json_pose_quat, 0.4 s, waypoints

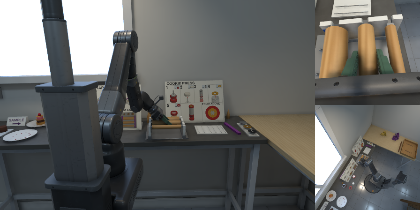R 510 -230 74, 9 -73 -68, -99 -12 0, 35. Base. Camera -648 -303 496, 96 12 -26, 12 -99 -2
{"arm": {"position": [0.510, -0.230, 0.074], "rotation": [0.265, 0.687, -0.607, 0.298], "gripper": 0.035}, "base": [0.000, 0.000, 0.000]}

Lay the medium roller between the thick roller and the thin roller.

{"arm": {"position": [0.510, -0.230, 0.068], "rotation": [0.269, 0.687, -0.605, 0.300], "gripper": 0.000}}
